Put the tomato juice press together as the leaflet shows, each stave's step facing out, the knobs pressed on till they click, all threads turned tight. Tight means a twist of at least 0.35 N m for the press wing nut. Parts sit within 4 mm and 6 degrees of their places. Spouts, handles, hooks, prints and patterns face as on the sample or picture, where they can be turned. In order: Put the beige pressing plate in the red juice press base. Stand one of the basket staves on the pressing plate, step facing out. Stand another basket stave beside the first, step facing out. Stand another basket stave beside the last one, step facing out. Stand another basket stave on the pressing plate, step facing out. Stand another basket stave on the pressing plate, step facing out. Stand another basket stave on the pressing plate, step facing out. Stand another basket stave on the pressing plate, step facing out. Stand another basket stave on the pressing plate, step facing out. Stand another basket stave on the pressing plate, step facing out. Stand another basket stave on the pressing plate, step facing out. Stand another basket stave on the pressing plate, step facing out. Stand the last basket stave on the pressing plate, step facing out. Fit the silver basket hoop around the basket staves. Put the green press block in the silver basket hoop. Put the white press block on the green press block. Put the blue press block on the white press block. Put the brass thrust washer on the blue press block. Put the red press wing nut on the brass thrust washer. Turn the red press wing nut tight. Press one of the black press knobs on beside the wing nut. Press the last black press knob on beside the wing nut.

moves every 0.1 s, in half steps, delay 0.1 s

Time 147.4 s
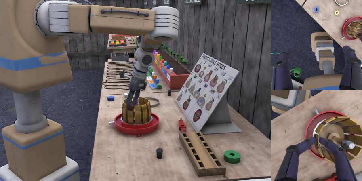C518 R491599516473595516545497589005t500490646i500512647e518509456 L433523588500600500576500435126t500575646i500426647e376449577

Rt500496500i500503500
hold
R496490498i500499500
R496476498
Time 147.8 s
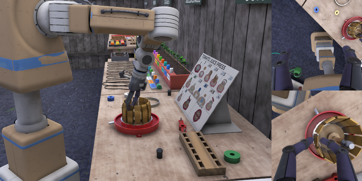C518 R491599516473595516545497589016t500484646i500516647e518509456 L433523588500600500576500435126t500575646i500426647e376449577

R497460500500494497500t500489500i500510500
R499446501502480493500t500477500i500523500
R504440504504466486500t500466500i500534500
R514446506504454480500t500462500i500539500e500454524
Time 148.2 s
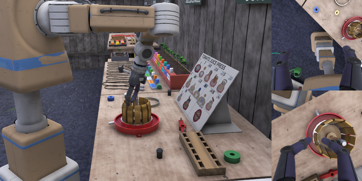C518 R491591516475595515539496592032t500475646i500523647e518505456 L433523588500600500576500435126t500575646i500426647e376449577

R528454510501444477500t500462500i500537500
R540468512500440479500i500528499
R549486512500440479500t500487499
R550502514498442480500t500496499
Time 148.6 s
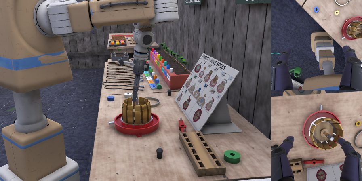C518 R497582518484598509500491600122t500429647i500568648e518497461 L433523588500600500576500435126t500575646i500426647e376448578

R547512514495442480500
R540516512495448483500
R533514510495456486500
R522512507496468490500
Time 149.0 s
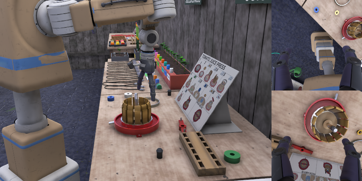C518 R509585520495600502458496591126t500425646i500574647e517495469 L433523588500600500576500435126t500575646i500426647e376448578

R511506503499480493500
hold
R500498500
hold
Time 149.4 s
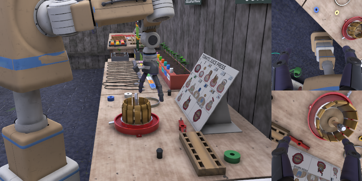C518 R513587521500600500443500582126t500425646i500574647e516496472 L433523588500600500576500435126t500575646i500426647e376448578

hold
B502500502
B507502508
B515504518
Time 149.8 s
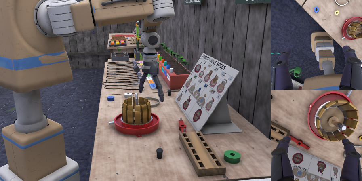C518 R513587522500600501443500582126t500425646i500574647e516496473 L433523588500600500576500435126t500575646i500426647e376448578

B523506527
B530508535
B534509540
B537510543
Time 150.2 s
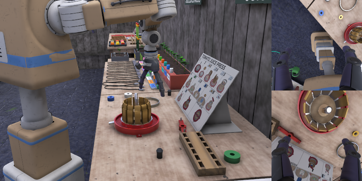C518 R515587539500600501437500578126t500425646i500574647e521496491 L430524600500600500581500441126t500575646i500426647e374449585

B536510543
B534509540
R495494494 B531508536
B525506529
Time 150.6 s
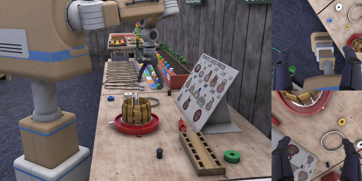C518 R515587570500600500428500569126t500425646i500574647e528496522 L423524619500600500587500452126t500575646i500426647e369448597

B516504520
B508502510
hold
R499496496500500500500
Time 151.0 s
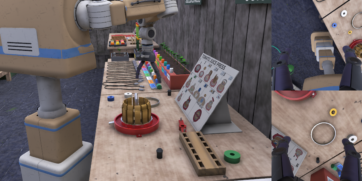C518 R513587585500600500424500565126t500425646i500574647e529496538 L419524629500600500590500457126t500575646i500426647e365448603

hold
R497500503
hold
hold
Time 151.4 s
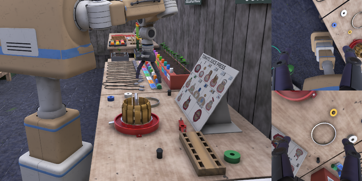C518 R513587584500600500424500565126t500425646i500574647e529496538 L419523628500600500590500457126t500575646i500426647e366448603

hold
hold
hold
R497508505
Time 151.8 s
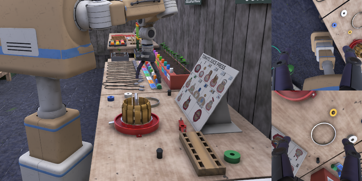C518 R513587584500600500424500565126t500425646i500574647e529496538 L419523628500600500590500457126t500575646i500426647e366448603

R496522514
R497538524
R497554532
R496568541
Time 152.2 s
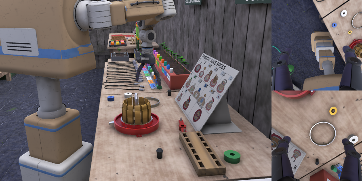C518 R513592588500600500424500565126t500425646i500574647e527499542 L419523628500600500590500457126t500575646i500426647e366448603

R498574545
R499568541
R497562532
R498546518
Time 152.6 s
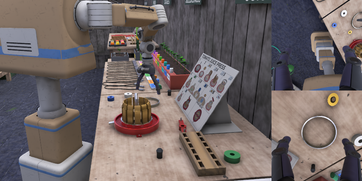C518 R513608597499600499424500565126t500425646i500574647e519510552 L419523628500600500590500457126t500575646i500426647e366448603

R498532507
R497514500
hold
hold
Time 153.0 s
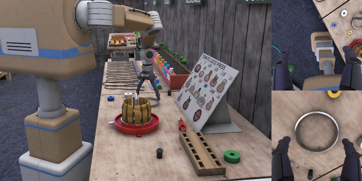C518 R513616600500600500424500565126t500425646i500574647e515515555 L419523628500600500590500457126t500575646i500426647e366448603

hold
Rt500499499i500502499
Rt500492495i500509495
Rt500482488i500519489
Rt500477483i500525484
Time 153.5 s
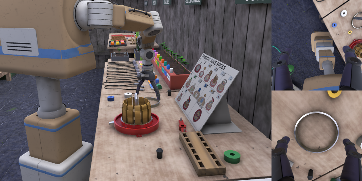C518 R513616600500600500424500565126t500421643i500578645e515515554 L419523628500600500590500457126t500575646i500426647e366448603

Rt500481485i500521486
hold
hold
Ri500502498
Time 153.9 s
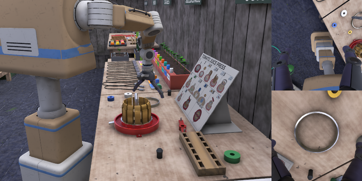C518 R513616600500600500424500565126t500399627i500601630e515515554 L419523628500600500590500457126t500575646i500426647e366448603

hold
R497500500t500512510i500487508
R499508499
R497518497t500512510i500487508
R497528497t500512509i500490507
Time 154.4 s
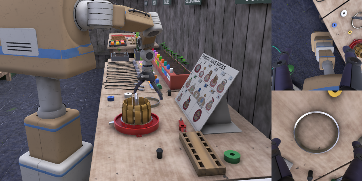C518 R513618600500600500424500565126t500409635i500591636e515516555 L419523628500600500590500457126t500575646i500426647e366448603

R497528497t500505503i500494504
R497522500t500505504i500495504
R497514497t500504503i500494504
Rt500503502i500494503
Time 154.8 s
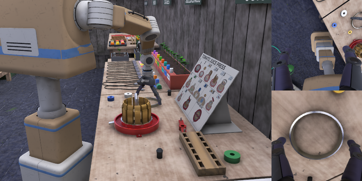C518 R513624600500600500424500565126t500416641i500584641e512521556 L419523628500600500590500457126t500575646i500426647e366448603

Rt500505503i500493504
Rt500505502i500494503
Rt500504502
Rt500503501i500495502
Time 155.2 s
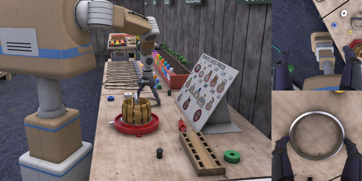C518 R513625600500600500424500565126t500423644i500577645e512521556 L419523628500600500590500457126t500575646i500426647e366448603

Rt500502501
Rt500503501i500496501
Rt500504501i500498501
Rt500505502i500489504
Rt500511504i500478506
Rt500517505i500467506
R497496497t500518505i500469506
Rt500520506i500469505
Ri500470505
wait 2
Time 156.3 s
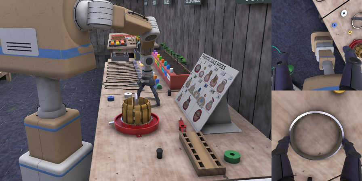C518 R513624600500600500424500565126t500425646i500571647e512521556 L419523628500600500590500457126t500575646i500426647e366448603

R499480499
R499460499
R499438499e516456499
R497424497
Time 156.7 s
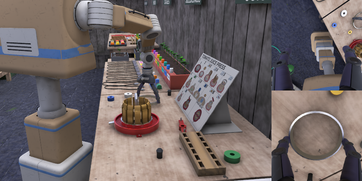C518 R513619600500600500424500565126t500425646i500571647e514519555 L419523628500600500590500457126t500575646i500426647e366448603

R497430497
R496452498
R497474497
R497488497
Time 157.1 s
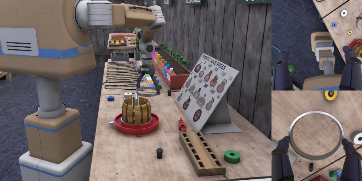C518 R513607600500600501424500565126t500425646i500571647e518509553 L419523628500600500590500457126t500575646i500426647e366448603

hold
hold
B498497496
B493489486
B486479472
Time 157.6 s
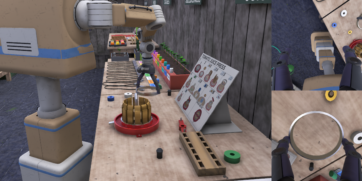C518 R514607599500600500424500565126t500425646i500571647e518509552 L419524628500600500590500457126t500575646i500426647e367448603

R503496492 B480470459
B476464450
B473461446
B474463449
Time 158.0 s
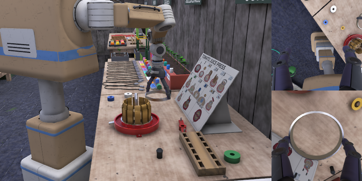C518 R528607573500600500432500573126t500425646i500571647e528508526 L438523612500600500585500447126t500575646i500426647e382448593

B478468456
B484476467
B491486482
hold
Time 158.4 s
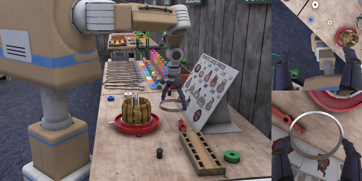C518 R542607540500600501442499582126t500425646i500571647e534509495 L457523591499600500577501436126t500575646i500426647e399448581

hold
R497496500
hold
hold
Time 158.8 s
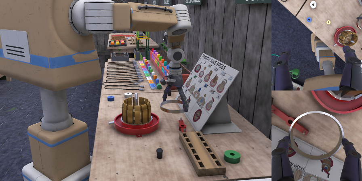C518 R542607539500600500443500582126t500425646i500571647e534509493 L458524591500600500576500435126t500575646i500426647e401448580

R497478497500490500500 L496498496
R494460500500478500500
R485444498500468500500
R473436494500460500500 L496498501
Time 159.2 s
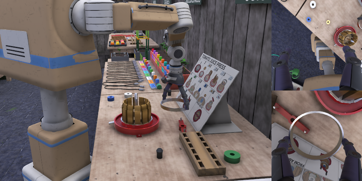C518 R542603539500600500437499577126t500425646i500571647e535506492 L458524590500600500576500435126t500575646i500426647e401448579

R452436489500452500500
R433438482499444499500
R417440480499440499500
R409444480499438501500e494454500
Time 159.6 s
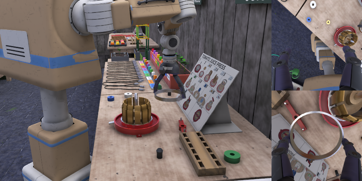C518 R533590537500600501414500550126t500425646i500571647e537496488 L458524590500600500576500435126t500575646i500426647e401448579

R409458480499440501500
R411472478499444501500
R408490478499444501500
R411508478499446501500
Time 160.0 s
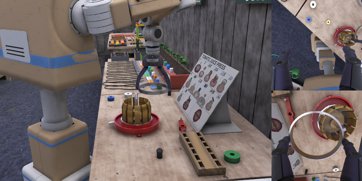C518 R514582532501600501400500508126t500425646i500571647e535489489 L458524590500600500576500435126t500575646i500426647e401448579

R427526485499452501500
R447538489499460501500
R469540493500474500500
R485536495500488500500
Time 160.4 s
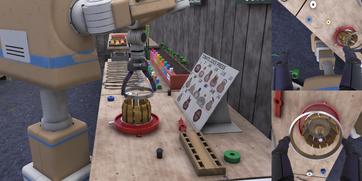C518 R499587529500600500404500471126t500425646i500571647e532492496 L458524590500600500576500435126t500575646i500426647e401448579

R495520497
hold
hold
R499496499
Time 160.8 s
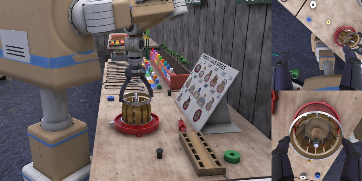C518 R497592529500600500406500466126t500425646i500571647e531496498 L458524590500600500576500435126t500575646i500426647e401448579

hold
hold
R499498499
hold
hold
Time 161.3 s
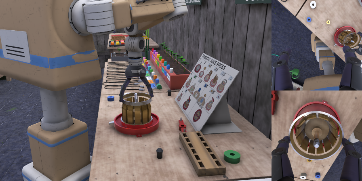C518 R497593528500600500406500466126t500425646i500571647e531496498 L458524590500600500576500435126t500575646i500426647e401448579

Ri500471505
hold
R497496500
R494498503
R493502504
R496506501
R497508500
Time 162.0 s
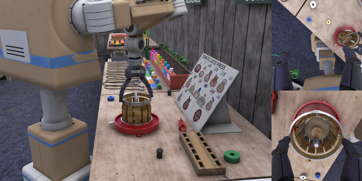C518 R497593529500600500406500467126t500425646i500571647e531497499 L458524590500600500576500435126t500575646i500426647e401448579

R499508499
R499506499
R499506499
R496508498
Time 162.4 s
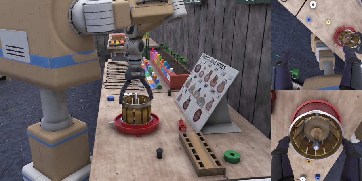C518 R497596529500600500406500466126t500425646i500571647e531498499 L458524590500600500576500435126t500575646i500426647e401448579

R496508498
R499508499
R499508499t500518505i500474504
R499504499t500508503i500489503
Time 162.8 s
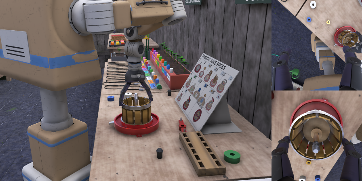C518 R497598529500600500406500466126t500425646i500571647e530500499 L458524590500600500576500435126t500575646i500426647e401448579

Rt500499500i500501500
Rt500497499i500502500
Rt500496498i500504499
Rt500495497i500506498
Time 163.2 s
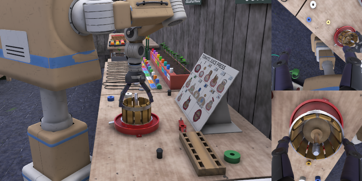C518 R497599529500600500406500466126t500423645i500574646e530501499 L458524590500600500576500435126t500575646i500426647e401448579

R497498500t500497498
Rt500499499
Ri500501499
hold
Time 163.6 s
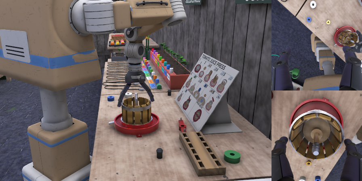C518 R497599529500600500406500466126t500420643i500579644e530501499 L458524590500600500576500435126t500575646i500426647e401448579

hold
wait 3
R499480499t500510503i500491503e503484497
R500460497500502500500t500514503i500488503e505466493
R508446490500510500500
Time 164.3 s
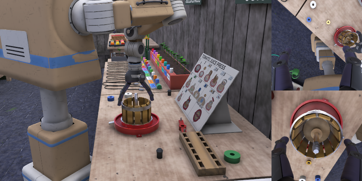C518 R497597529500600500406500467126t500424644i500575645e530500499 L458524590500600500576500435126t500575646i500426647e401448579

R517446482500522500500i500486501
R530458470500530500500i500488500
R542474460500534500500t500507500i500489500
R558494445500542500500t500508500i500489500
